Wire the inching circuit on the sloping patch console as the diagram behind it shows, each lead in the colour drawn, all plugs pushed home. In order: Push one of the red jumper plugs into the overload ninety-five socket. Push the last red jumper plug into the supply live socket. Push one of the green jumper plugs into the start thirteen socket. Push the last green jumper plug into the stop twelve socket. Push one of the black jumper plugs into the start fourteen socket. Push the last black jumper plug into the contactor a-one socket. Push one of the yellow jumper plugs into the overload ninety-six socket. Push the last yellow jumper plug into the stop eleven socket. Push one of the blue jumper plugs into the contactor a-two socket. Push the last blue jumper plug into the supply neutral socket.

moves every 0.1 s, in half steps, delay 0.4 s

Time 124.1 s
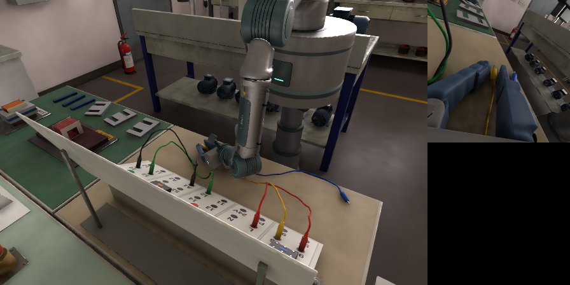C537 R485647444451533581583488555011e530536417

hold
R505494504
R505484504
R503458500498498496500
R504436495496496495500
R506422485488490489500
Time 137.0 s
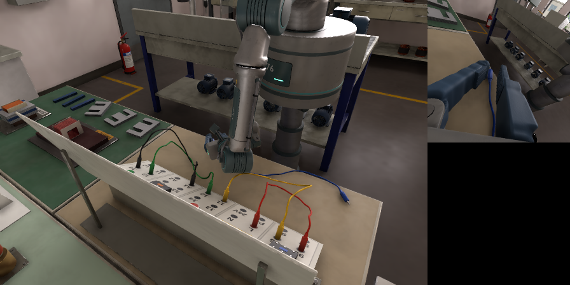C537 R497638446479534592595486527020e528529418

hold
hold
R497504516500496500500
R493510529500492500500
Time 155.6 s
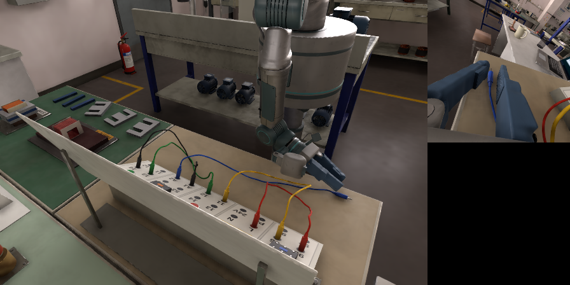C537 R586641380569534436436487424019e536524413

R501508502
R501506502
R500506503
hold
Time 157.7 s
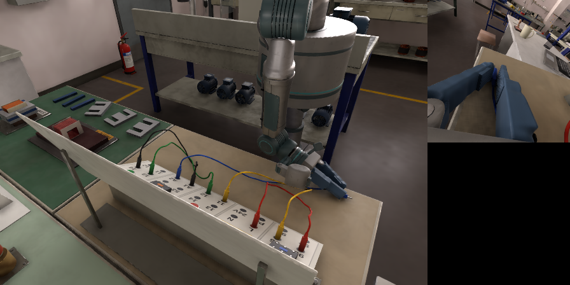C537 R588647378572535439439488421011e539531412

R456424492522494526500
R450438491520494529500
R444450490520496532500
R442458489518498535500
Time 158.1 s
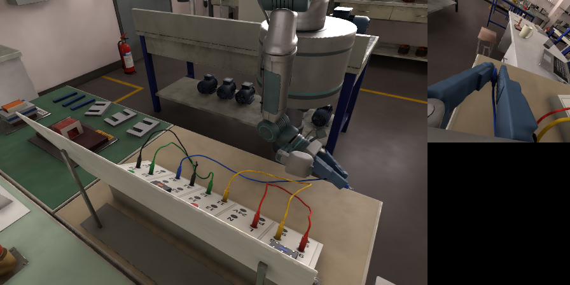C537 R585633378570543443441489420011e538515412

R442464488517500537500
R441470488516502535500
R440474487514504535500
R440476486513506536500
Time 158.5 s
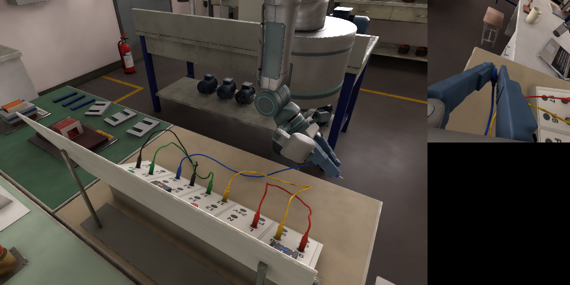C537 R574621375560564453446489417011e539488416

R439478486512506538500
R439482487513508538500
R438484485510512537500
R438486484510514535500
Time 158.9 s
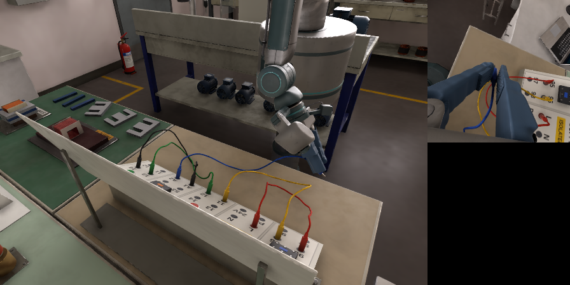C537 R562615372541582460447485416011e543472421

R440490486508516534500
R438492484506520532500
R440496486506522532500
R441498485505522531500
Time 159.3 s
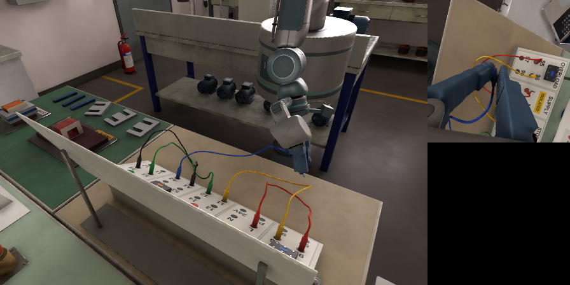C537 R549612369515593465446478419011e549464424

R440500483504522532500
R441502479502522534500
R442508480501520535500
R441514477501518533500
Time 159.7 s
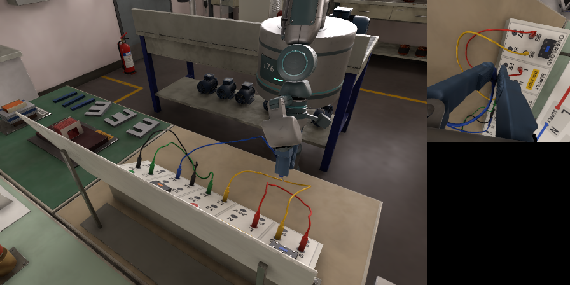C537 R536611365489595470441470425011e553463424

R440524472500516534500
R441534469498514534500
R455542472498510527500
R469540479497506515500
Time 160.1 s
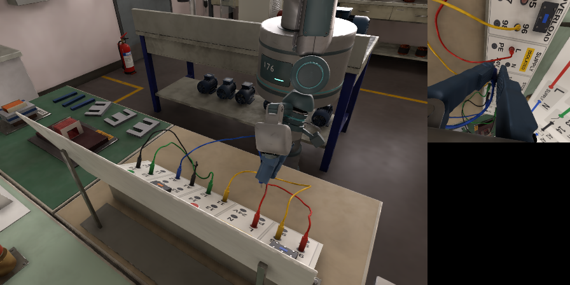C537 R523612360463590475439457434011e556468420

R486528486497504508500
R495516494
R500506500
R500502503
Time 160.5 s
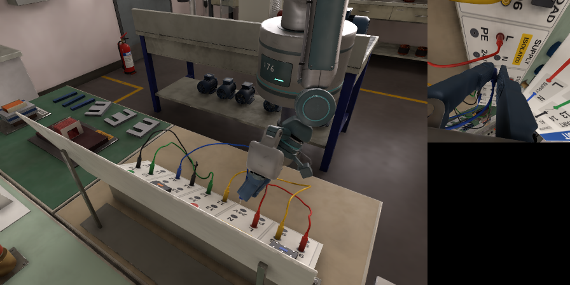C537 R511620353443580480443444440011e557485412

hold
hold
hold
hold
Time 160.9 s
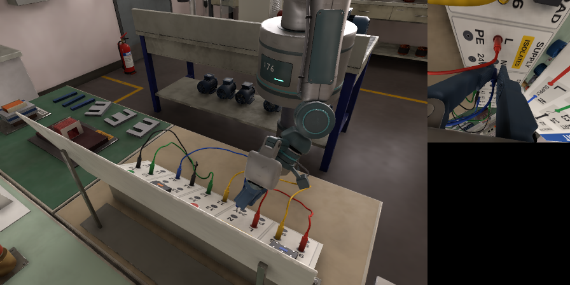C537 R510622352442579479443442441011e557488411

hold
hold
hold
hold
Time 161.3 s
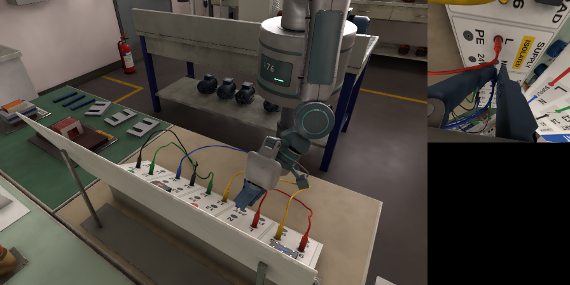C537 R510622352442579479443442441011e557488411

R497502500
R496506498498500501500
R496508498
R496506498
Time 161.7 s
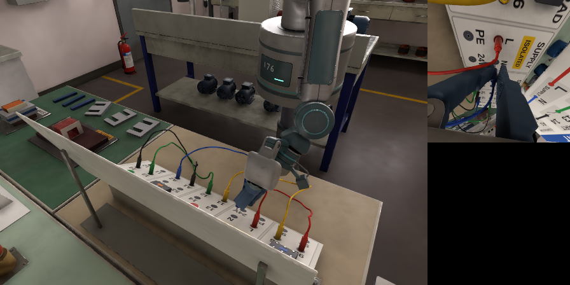C537 R510622352442579479443443441011e557488411

R496504498
R497504500
R499506498
R499506498
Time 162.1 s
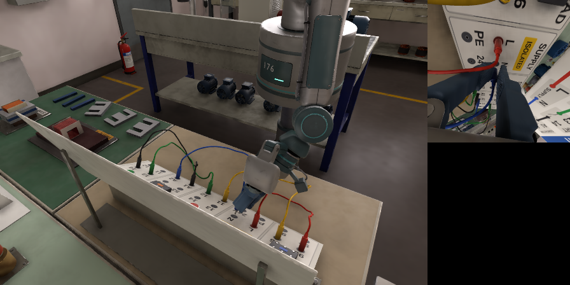C537 R510624351441578479444442441011e557490410

R497506497
R497508497
R495510497
R495510497499498499500
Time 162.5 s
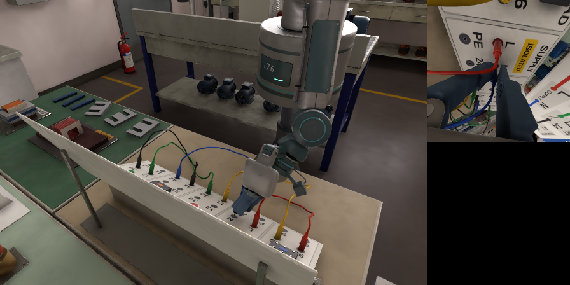C537 R509626350441578479444442441011e556492410

R493512495
R492514494497498500500
R493512495
R495510497
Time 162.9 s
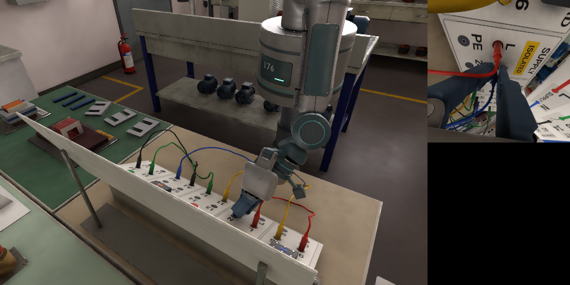C537 R509627350441578479444442441011e556494409

hold
hold
R496508498
R497504500
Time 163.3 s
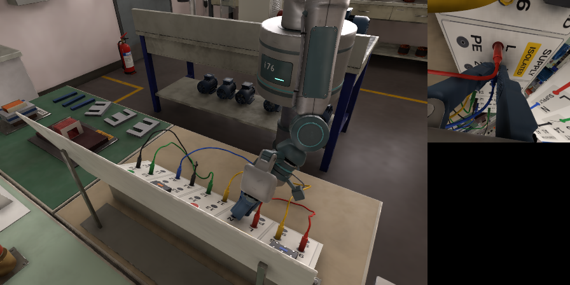C537 R508628349441578479444442441011e556496409

R498500501
R500498503
R500496503
R500494503500500500500
hold
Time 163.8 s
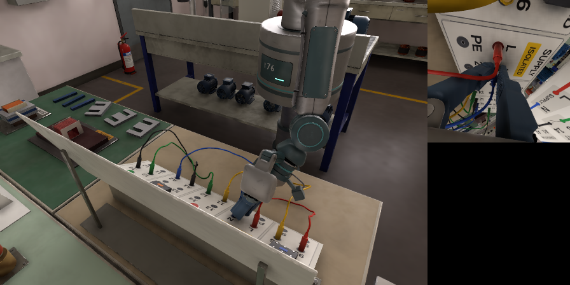C537 R508628349442578479444442441011e556495409

hold
hold
R500496503
R498496501498500501514
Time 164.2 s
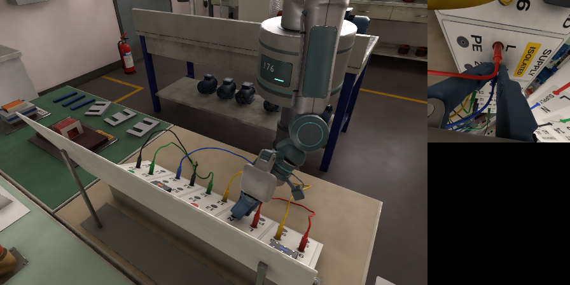C537 R508628349442579478444442441011e556495409

hold
hold
hold
R504496505
R514480509
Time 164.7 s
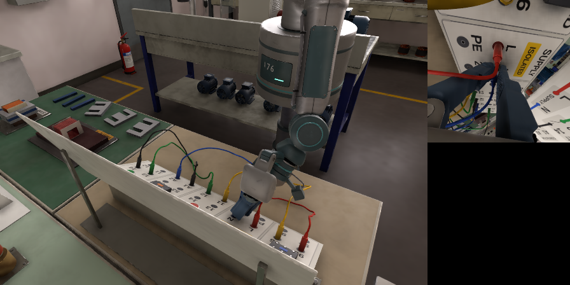C537 R508628349442579478444442441011e556495409

R526458515
R541436517
R551424519500500500506
R552420521
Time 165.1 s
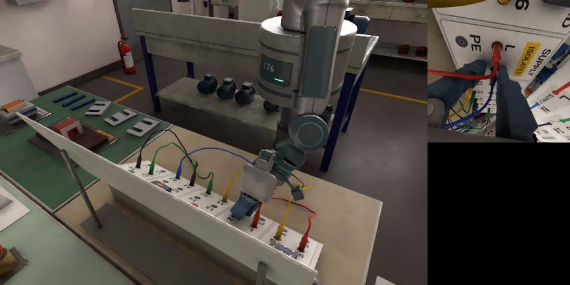C537 R508628349442578478444442441025e556495409

R554420522500502500525
R554420522
R552422521
R541434517
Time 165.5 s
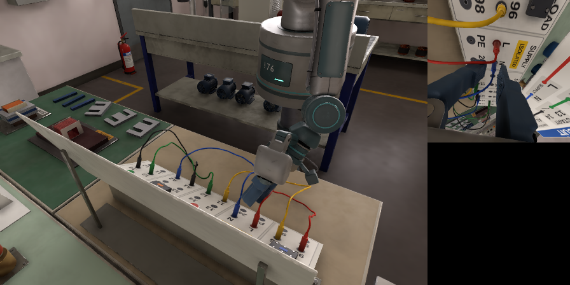C537 R516617352442578478444441441027e561483412

R530452513
R518472508
R510484505
hold
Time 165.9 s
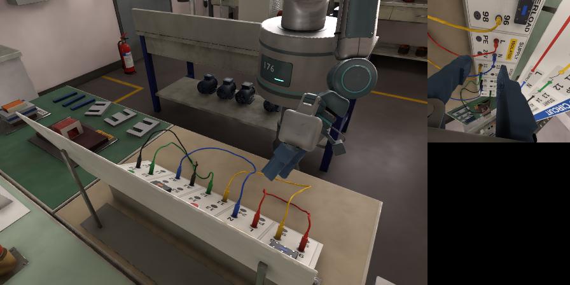C537 R527600356442578478444441442052e569468418

hold
hold
hold
hold
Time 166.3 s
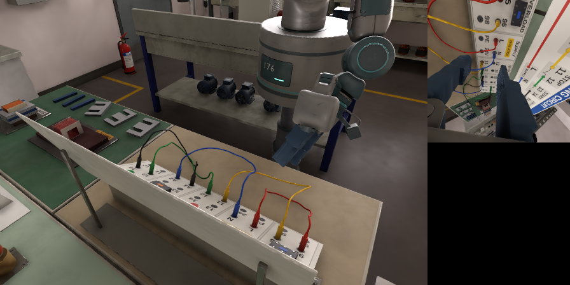C537 R532594357442578478444442442052e572462421

hold
hold
hold
hold
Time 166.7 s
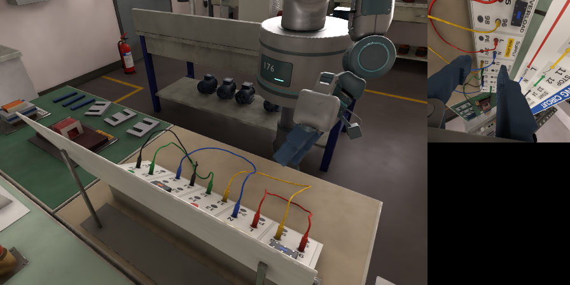C537 R532593357442578478444442442052e572462421

hold
hold
hold
hold
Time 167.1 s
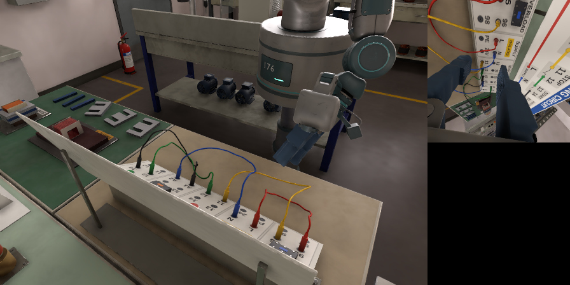C537 R532594357442578478444442442052e572462421

hold
hold
hold
hold
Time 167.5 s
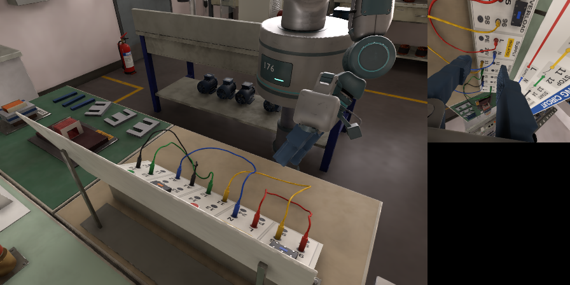C537 R532594357442578478444442442052e572462421

done
